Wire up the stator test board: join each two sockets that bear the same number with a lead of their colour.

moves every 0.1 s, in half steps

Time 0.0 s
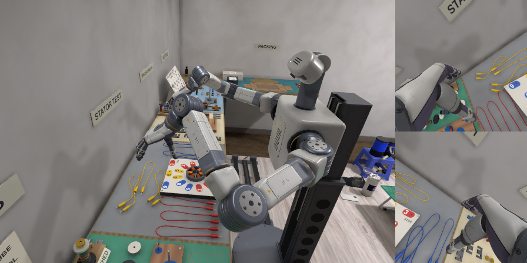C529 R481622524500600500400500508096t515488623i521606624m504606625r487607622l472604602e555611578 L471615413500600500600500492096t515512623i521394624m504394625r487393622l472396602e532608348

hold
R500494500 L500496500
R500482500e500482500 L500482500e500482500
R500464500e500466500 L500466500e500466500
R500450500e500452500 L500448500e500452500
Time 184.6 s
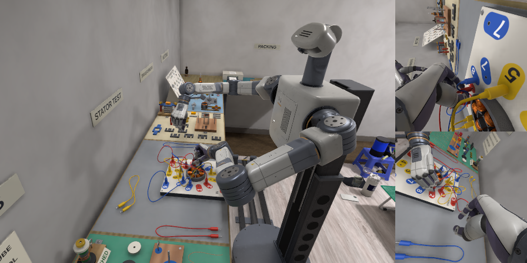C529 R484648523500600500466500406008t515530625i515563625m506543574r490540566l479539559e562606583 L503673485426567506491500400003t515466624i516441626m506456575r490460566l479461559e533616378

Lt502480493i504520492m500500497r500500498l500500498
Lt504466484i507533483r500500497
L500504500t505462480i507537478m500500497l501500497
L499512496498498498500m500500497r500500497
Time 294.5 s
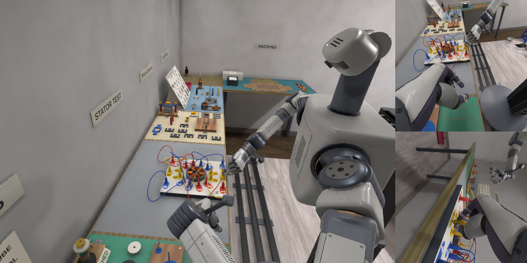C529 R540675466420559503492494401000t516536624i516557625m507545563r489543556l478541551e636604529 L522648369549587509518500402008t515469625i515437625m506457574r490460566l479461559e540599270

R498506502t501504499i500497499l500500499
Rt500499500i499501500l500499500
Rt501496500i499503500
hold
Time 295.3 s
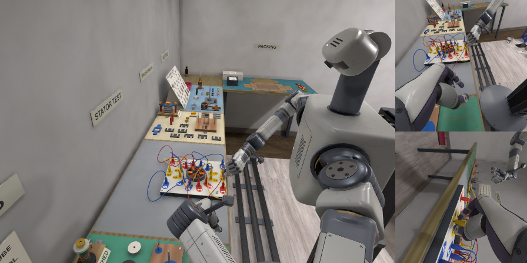C529 R539676466420560503492495400006t516532624i515561625m507545563r489543556l478541551e635604529 L522648369549587509518500402008t515469625i515437625m506457574r490460566l479461559e540599270

R496490499505500493500m500500502r500499502l501500501
R496490499505500493500i500501500r501497503
R497490496505498493500t499500500m500499507r500498506l501499505
R498490500505498493500m500499504r500499504l500499503
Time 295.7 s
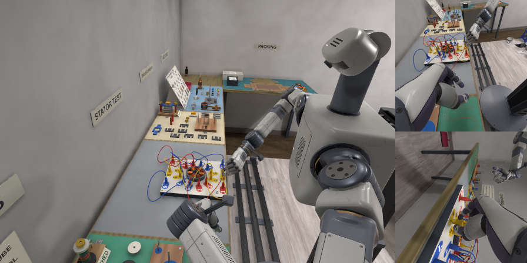C529 R539674466423564505492498400006t516532624i515562625m507544565r490540559l478541553e629599531 L522648369549587509518500402008t515469625i515437625m506457574r490460566l479461559e540599270

R499492504505500493500r500500503
Rm499500502r500500502l500500502
Rr500500502l500500503
Rr500500502l501500502
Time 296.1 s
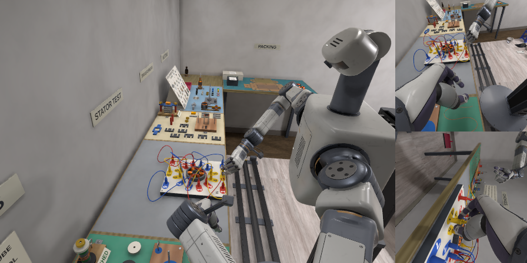C529 R538673466425566506492500400006t515532624i516562625m506544569r490540563l478540557e627595533 L521648369549587509518500402008t515469625i515437625m506457574r490460566l479461559e540599270

Rm500500502r500500502l501500502
Rt499504500i500495500m500500505r500500503l501499502
R500502498m500500504r500500502
R500504498t500504500
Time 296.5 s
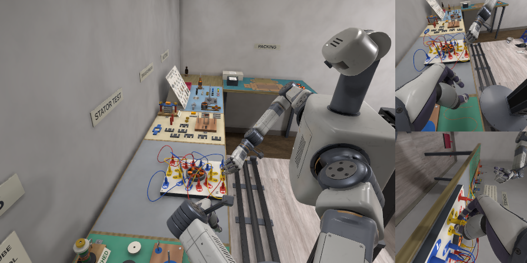C529 R539673466425566506492500400002t514534624i516559626m506544574r490540566l479539559e627595533 L522648369549587509518500402008t515469625i515437625m506457574r490460566l479461559e540599270

R501510504t500501500
R502514508502502498500t503516494i503483493m500500498r500500498l500500499
R502522508501502496500t505530486i506470485m500500497r500500497l501500497
R499524506t506537480i508463478m500500497
